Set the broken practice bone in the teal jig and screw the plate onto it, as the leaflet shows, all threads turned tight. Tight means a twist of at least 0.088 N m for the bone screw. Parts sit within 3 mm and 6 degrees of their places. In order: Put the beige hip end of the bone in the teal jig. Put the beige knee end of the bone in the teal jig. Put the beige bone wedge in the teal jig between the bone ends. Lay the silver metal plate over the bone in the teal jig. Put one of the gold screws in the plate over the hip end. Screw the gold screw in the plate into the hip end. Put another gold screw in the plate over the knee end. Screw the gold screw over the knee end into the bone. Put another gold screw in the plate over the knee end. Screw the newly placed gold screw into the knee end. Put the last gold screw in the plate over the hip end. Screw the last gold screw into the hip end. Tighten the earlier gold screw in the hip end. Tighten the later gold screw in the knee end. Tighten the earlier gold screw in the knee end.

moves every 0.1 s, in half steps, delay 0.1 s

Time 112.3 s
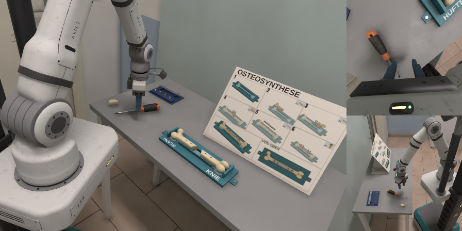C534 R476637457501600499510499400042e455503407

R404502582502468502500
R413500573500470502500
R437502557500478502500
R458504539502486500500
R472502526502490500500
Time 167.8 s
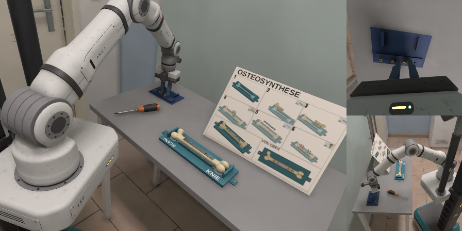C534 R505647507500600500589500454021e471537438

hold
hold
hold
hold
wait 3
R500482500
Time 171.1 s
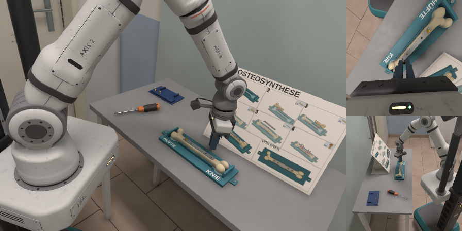C534 R548634400500600501495499600007e488508379

R500514498
R498504500500500500500
hold
hold
hold
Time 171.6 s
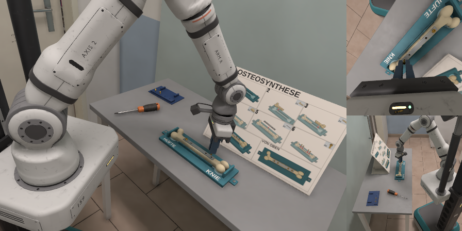C534 R548636399500600500495500600007e489509379

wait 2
R502502500
R504506500
R506510501
R504510500
R500508500
R498506500
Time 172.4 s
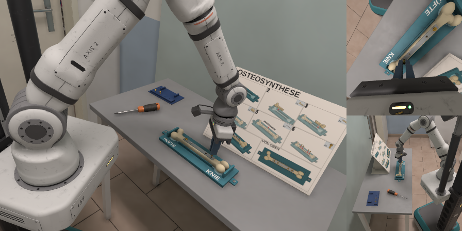C534 R549638399500600500495500600007e491510380

R498506500
hold
R500502500
R500502500
R500504500
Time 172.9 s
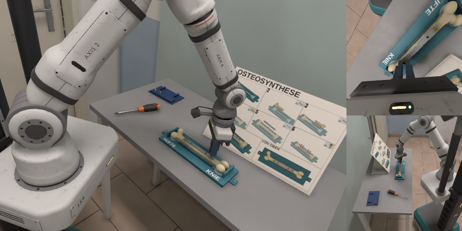C534 R549639399500600500495500600007e491510380

R500504500
R500506500
R500506500
R500506500
R500506500
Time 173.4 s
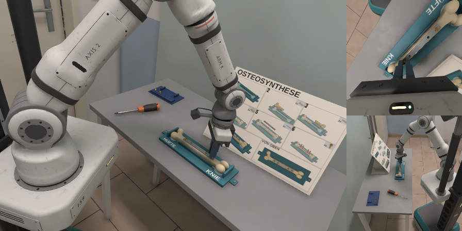C534 R549641400500600500495500600007e492511380

R500506500
R500500500
hold
hold
hold
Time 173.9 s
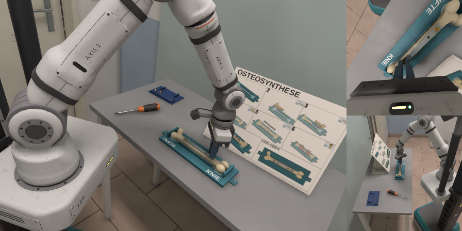C534 R549641400500600500495500600007e492511380

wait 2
R500500500500548500500
R500500500500598500500
R500500500498620500500
R500500500498622500500
R500500502500622500500
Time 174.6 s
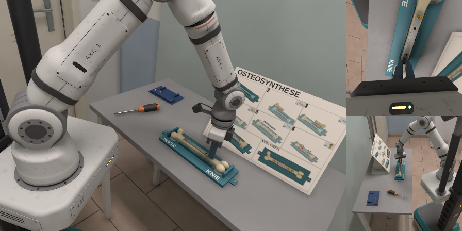C534 R549641400500600500548500588007e492511380

R500500502500622500500
R500500500500622500500
R500500500500622500500
R500500500500622500500
R500500502500622500500
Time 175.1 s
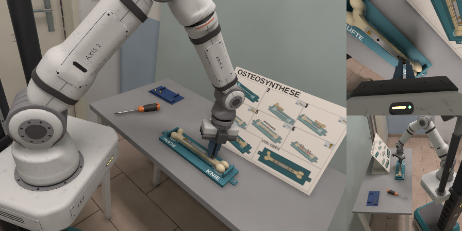C534 R549641400500600500600500497007e492511381

R500500502500624500500
R502500500500624500500
R502500500500622500500
R502500500500622500500
R502500500500622498500
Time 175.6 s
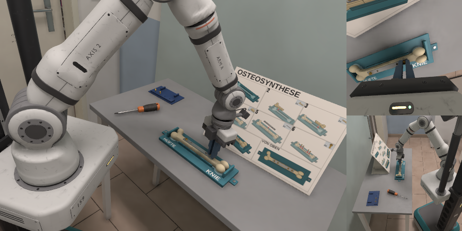C534 R549641400500600500531500405007e492512381

R502500500500622498500
R502500500500622498500
R502500500500622500500
R502500500500622498500
R502500500500624498500
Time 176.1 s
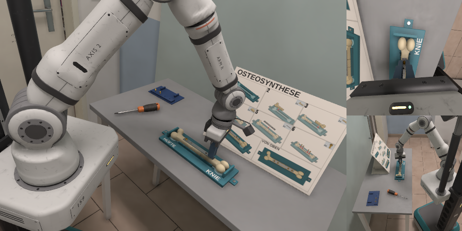C534 R549641400499600499437499422007e492512381

R500500500500624498500
R500500500500622498500
R500500500500622498500
R500500500500622500500
R500500500500622500500
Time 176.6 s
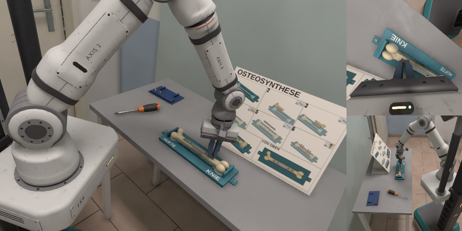C534 R549641400500600500402500522007e492512381

R500500500500616498510
R500500498500574498505
R500500498500528500500
R500500500
hold
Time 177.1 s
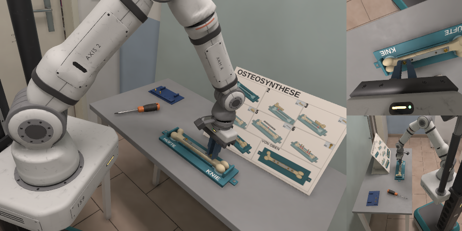C534 R549642399500600500445500584012e492511380

hold
hold
R500498500500452500500
R500496500500402500500
R500496500500380500500
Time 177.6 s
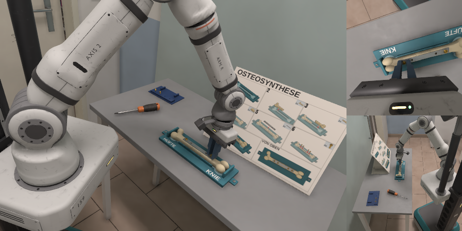C534 R549642400500600500435500576012e492511380

R500498500500378500500
R500498500500378500500
R500498500500378500500
R498500500500378500500
R498500500500376500500
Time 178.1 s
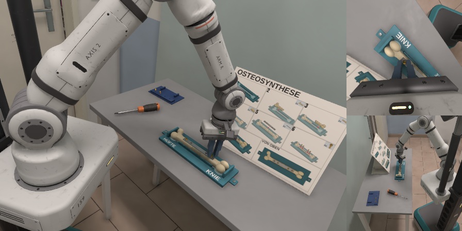C534 R549641400500600500403500477012e492511380

R500500500500376500500
R500500500500378502500
R500500500500378502500
R500500500500378500500
R500498500500378500500
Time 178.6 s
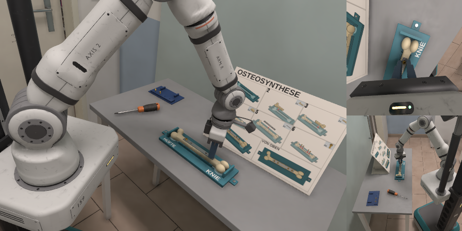C534 R549641400500600500488500401012e492511380

R500498500500378500500
R500500500500378500500
R500500500500378500500
R500500500500378500500
R500500500500378500500
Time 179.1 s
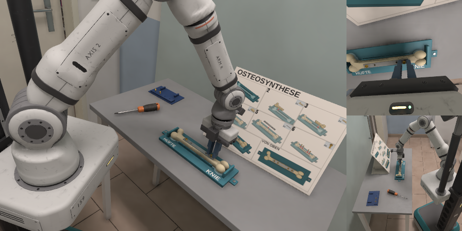C534 R549641400500600500577500436012e492511380

R500500500500376500500
R500498500500376500500
R500498500500378500500
R500500500500378500500
R500502500500378500500
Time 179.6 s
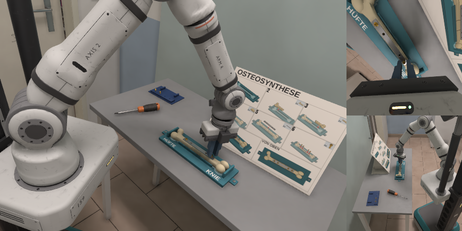C534 R549641400500600500592500540012e492511380

R500502500500378500500
R500502500500378500500
R498502500500386500488
R498502500500426500500
R500500500
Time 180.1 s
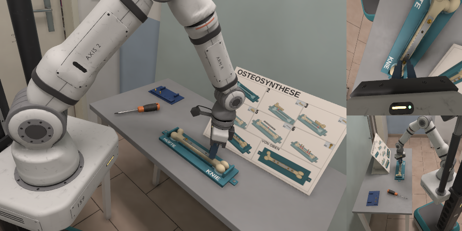C534 R549641400500600500507500600011e492511380

hold
R500500500500500500500
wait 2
R500500500500550500500
R500500500500598500500
R500500500500620500500
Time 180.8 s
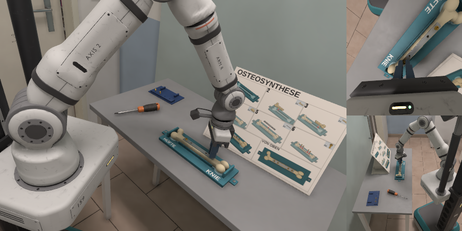C534 R549641400500600500507500600007e492511380

R500500500500622500500
R500500500498622500500
R500500500498622500500
R500500500500622500500
R500500500500622500500
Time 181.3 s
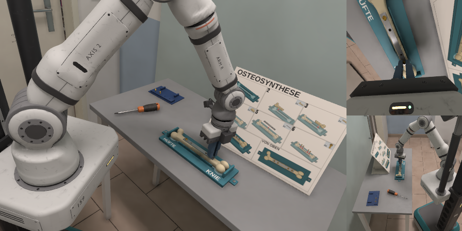C534 R549641400500600500596500529007e492512381

R500500500500624500500
R500500500500624500500
R500500500500622500500
R500500500500622500500
R500500500498622500500
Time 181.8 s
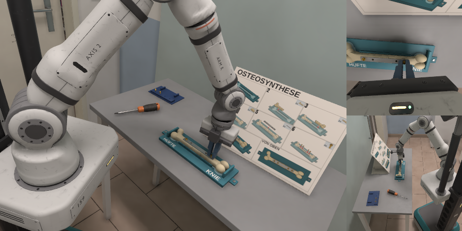C534 R549642400500600500569500427007e492512381

R500500500500622500500
R500500500500622498500
R500500500500622498500
R500500500500622500500
R500500500500624500500
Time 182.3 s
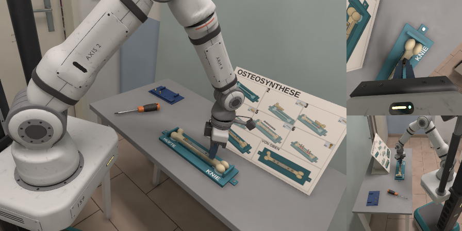C534 R549642400500600500466500406007e492512381

R500500500500624500500
R500500500500622500500
R500500500500622500500
R500500500500622500500
R500500500500622500500
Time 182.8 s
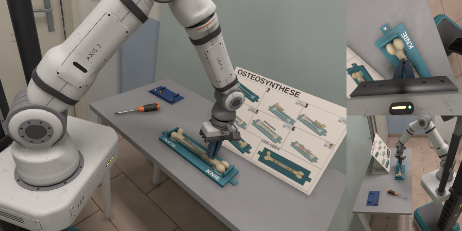C534 R549642400500600500401500489007e492512381

R500500500500622500500
R500500500498622500500
R500500500498614500510
R500500500500574498505
R500500500500530498500
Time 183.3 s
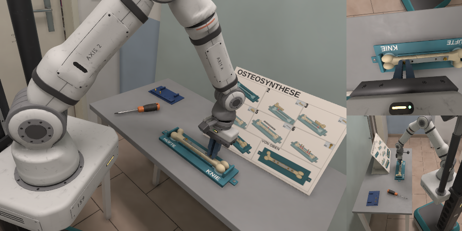C534 R549642400500600500441500581007e492512381

hold
hold
hold
R500498500500450500500
R500496500500400502500
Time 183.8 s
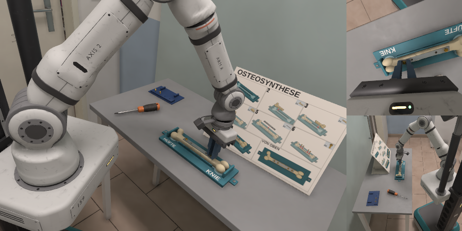C534 R549642400500600500443500582012e492512381

R500496500500378502500
R500498500500378500500
R498498500502378500500
R498498500502378500500
R500500500500378500500
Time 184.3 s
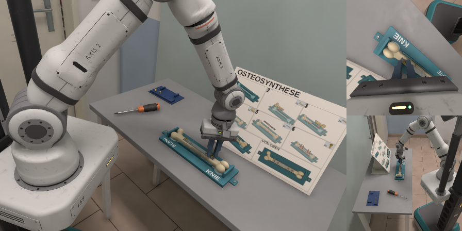C534 R548641400500600500403500477012e492511380

R500500500500378500500
R500500500500378502500
R500500500500378500500
R500500500500376500500
R500500500500376500500
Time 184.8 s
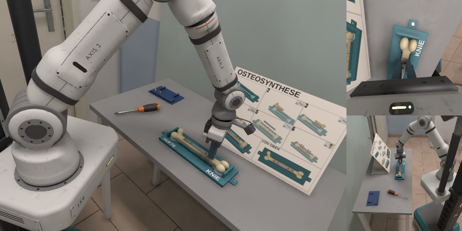C534 R549641400500600500477500403012e492511381

R500500500500378500500
R500500500500378500500
R500498500500378500500
R500498500500378500500
R500500500500378502500
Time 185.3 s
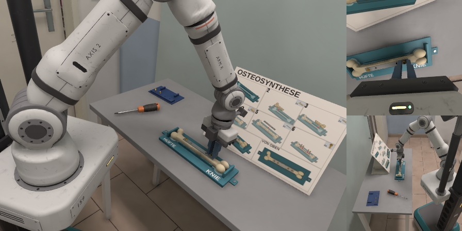C534 R549641400500600500569500428012e492511380

R500500500500378502500
R500500500500378500500
R498500500500378500500
R498500500500378500500
R500500500500378500500
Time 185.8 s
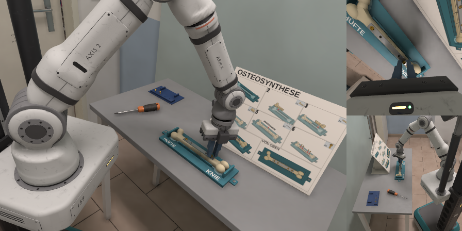C534 R548641400500600500596500529012e492511381

R500500500502376500500
R500500500502376500500
R500502500500378500500
R500504500500386500488
R500502500500426500500
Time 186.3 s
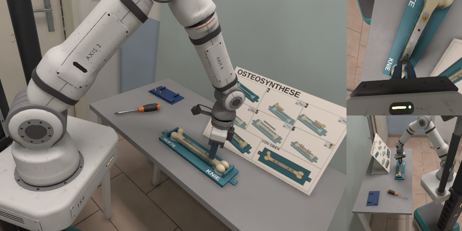C534 R549642400500600500516500599012e492512381

hold
hold
hold
R500498500500500500500
hold
hold
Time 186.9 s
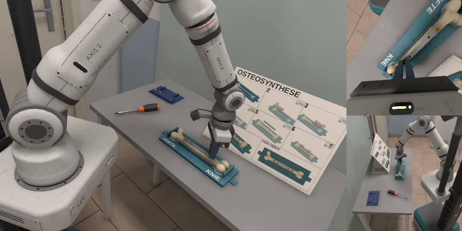C534 R549642400500600500494500600007e493512381

hold
R500500500500550500500
R500500500500598500500
R500500500500620500500
R500500500500622500500
R498500500500622500500
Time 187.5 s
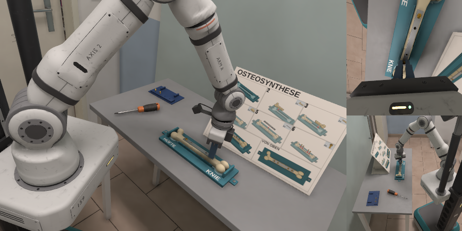C534 R549642400500600500558500582007e493512381

R500500500500622500500
R500498500498624500500
R500498500498624500500
R500500500500622500500
R500500500500622498500
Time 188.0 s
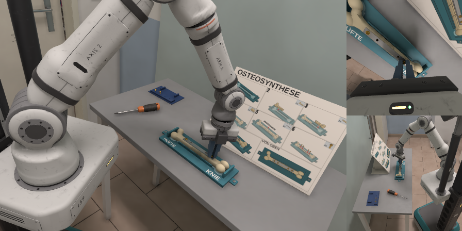C534 R549642400500600500599500485008e493512381

R500500500500622500500
R500498500500622500500
R500500500500622500500
R500500500500622500500
R500500500500622500500
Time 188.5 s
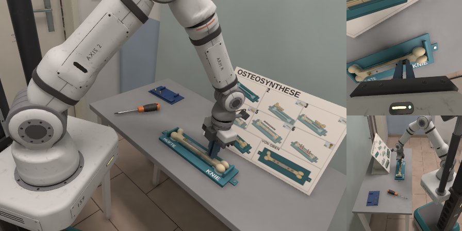C534 R549642400500600500531500405008e493512381

R500498500500624500500
R500498500500624500500
R500500500500622500500
R500500500498622500500
R500500500498622500500
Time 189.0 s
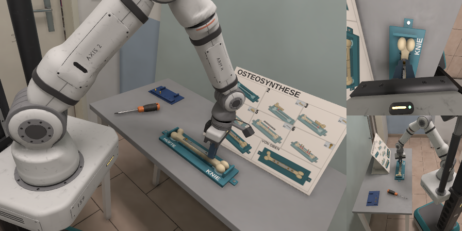C534 R549642400500600500437500423008e493512381

R500500500500622498500
R500500500500622498500
R500498500500622500500
R500498500500622500500
R500500500500622500500
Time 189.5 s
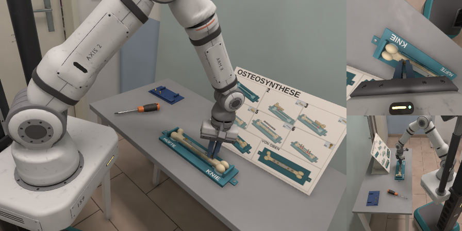C534 R549642400500600500405500532008e493512381

R500500500500614500510
R500500500498574500505
R500498500498530500500
hold
hold
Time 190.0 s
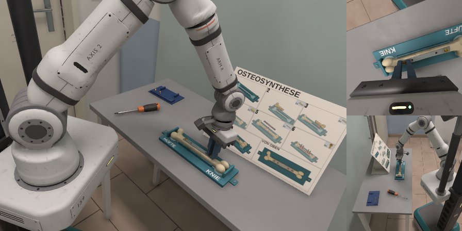C534 R549642400500600500446500584013e493512381

hold
R500498500500450500500
R500496500502400500500
R500496500502378500500
R498498500500378500500
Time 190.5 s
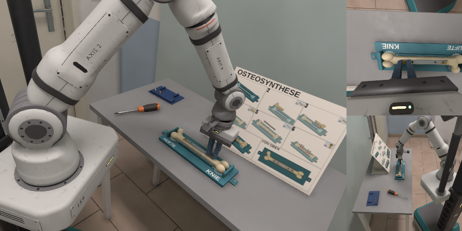C534 R549642400500600500414500551013e493512381

R498500500500378500500
R500500500500378500500
R500500500500378500500
R500500500500378500500
R500498500500378500500
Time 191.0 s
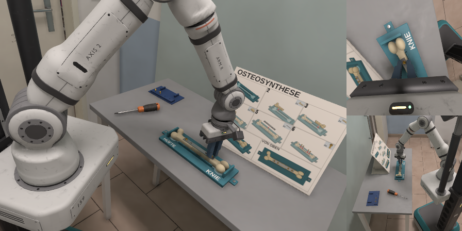C534 R549642400500600500422500438013e492511381

R500498500500378500500
R500500500500378502500
R500500500500376502500
R500500500500376500500
R500500500500378500500
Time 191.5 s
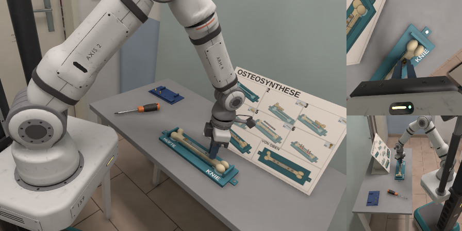C534 R549642400500600500510500401013e492512381

R500500500500378500500
R500500500500378500500
R498500500500378500500
R498498500500378500500
R500500500500378500500
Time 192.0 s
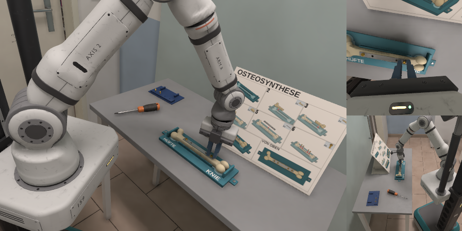C534 R548642400500600500597500475013e492511381

R500500500500378500500
R500500500500378500500
R500498500500378500500
R500500500500378500500
R500502500500376500500
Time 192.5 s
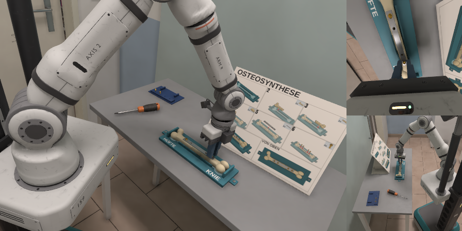C534 R549642400500600500574500568013e492511381

R500502500500376500500
R500502500500386500488
R500502500500428500500
R500502500500472500500
hold
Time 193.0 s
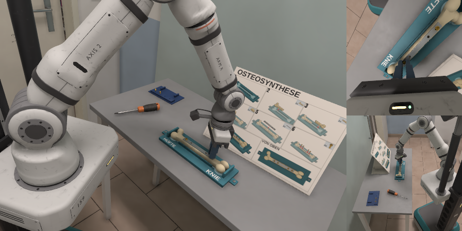C534 R549642400500600500495500600008e493512381

hold
hold
R500500500500550500500
R500500500500598500500
R500502500500622500500
R500502500500622500500
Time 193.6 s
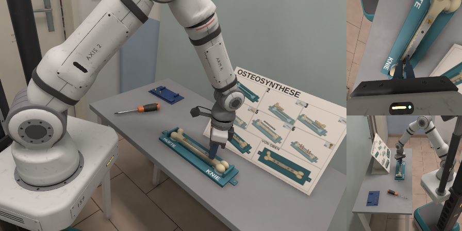C534 R549642400500600500538500592008e493512381

R500502500500622500500
R500502500500622500500
R500502500500622500500
R500502500500622500500
R500502500500624500500
